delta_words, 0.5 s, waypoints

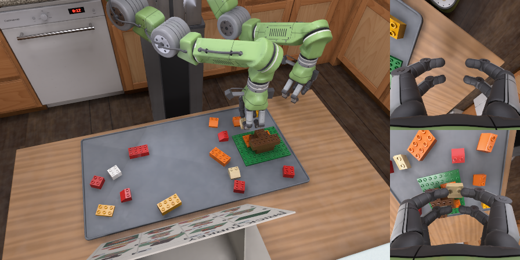R 175 712 640, -2 100 0, -10 -1 100, 19, tips 18 -18 131, 18 17 131, -18 14 129, -18 -13 130. L 369 752 802, 0 100 0, 68 0 73, 33, tips 18 25 130, 18 -25 130, -18 -25 131, -18 25 130. Base. Camera 806, 0 76 65, 100 0 0

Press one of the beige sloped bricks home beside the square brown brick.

R right 87 down 12 away 1 ccw 11 tipright 1 close 15t500502499i500498499m500500501r500500500 L right 0 tipaway 0 open 1t500500500i500500500m500500499r500500500 B500500500
